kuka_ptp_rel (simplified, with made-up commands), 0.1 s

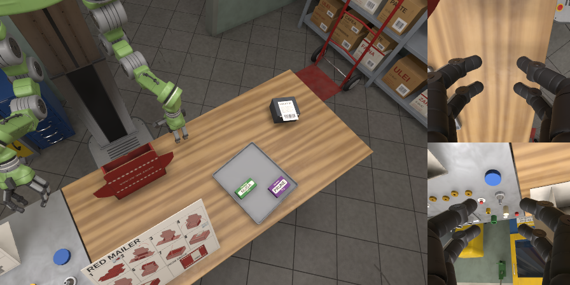R joints 14 -19 86 67 45 -128 -44, 556 -321 1102, 51 -14 -85, 25 97 0, 49, tips 19 -33 147, 18 33 146, -18 33 147, -18 -33 146. L joints 6 -15 92 40 61 -148 53, 512 240 1003, 6 0 -100, -100 2 -6, 40, tips 18 28 146, 18 -28 146, -18 -28 147, -18 28 146. Torso joints 734. Base. Camera 1058 38 2009, -38 28 -88, 53 85 4

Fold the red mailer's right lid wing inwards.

L: PTP_REL {A1 0.20, A2 5.93, A3 -0.64, A4 -4.77, A5 0.89, A6 -1.03, A7 0.99}
L: GRIP(40.8)
